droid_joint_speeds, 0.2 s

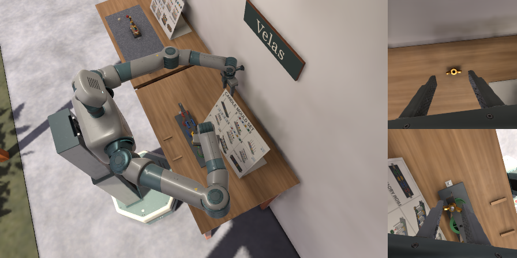R joints 107 55 -111 132 93 -78 15, 453 -263 1016, 0 1 -100, -86 51 0, 40. L joints 82 7 -89 45 84 -84 40, 787 82 912, 1 1 -100, 4 -100 -1, 70. Torso joints 754. Base. Camera 227 -739 2335, 15 43 -89, 89 -44 -6

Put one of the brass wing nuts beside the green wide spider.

[0.05, 0.01, 0.03, 0.00, 0.06, -0.04, -0.02, 0.60, -0.04, -0.12, 0.01, -0.25, 0.01, 0.00, -0.17, 0.45, 0.000, 0.000, 0.000, 0.00]
